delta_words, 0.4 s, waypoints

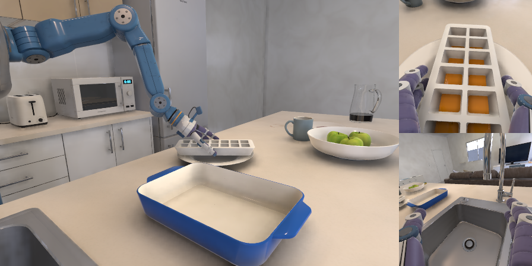R -535 77 168, 99 14 -10, -11 11 -99, 126, tips 0 -75 146, 12 74 147, -12 74 147. L 42 249 819, 78 62 -6, -8 2 -100, 118, tips 0 68 146, 12 -68 147, -12 -65 147. Camera 1196, -1 24 97, 100 3 0

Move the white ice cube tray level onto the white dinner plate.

R down 1 near 1 tipaway 0i500500500 L left 13 up 33 away 2 tipaway 0 open 8t500508500i500493500m500491500
